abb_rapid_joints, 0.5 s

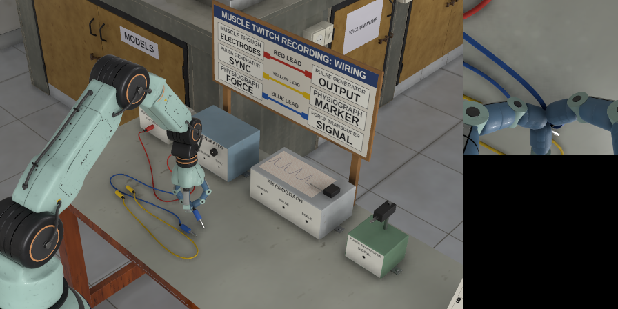R joints -12 46 92 -10 40 100, 507 93 46, -4 -10 -99, 17 -98 9, 1, tips 0 -3 132, 11 7 132, -9 5 131. Torso joints 289. Base. Camera -454 -1027 1308, 57 57 -59, 71 -71 1
MoveAbsJ [-12.2,45.5,91.9,-10.1,39.8,100.4], vmax, fine, tool0;
g_MoveTo 1.2;
Set_thumb [0.0,-2.8,132.0];
Set_index [10.7,7.4,132.0];
Set_middle [-8.6,5.1,130.7];
Set_torso [288.8];
Set_base [0.0,0.0,0.0];

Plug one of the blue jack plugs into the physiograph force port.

MoveAbsJ [-12.2,44.2,91.9,-9.8,41.3,100.1], vmax, fine, tool0;
g_MoveTo 0.0;
Set_thumb [0.0,-0.8,131.0];
Set_index [7.7,4.4,130.1];
Set_middle [-7.6,4.1,130.8];
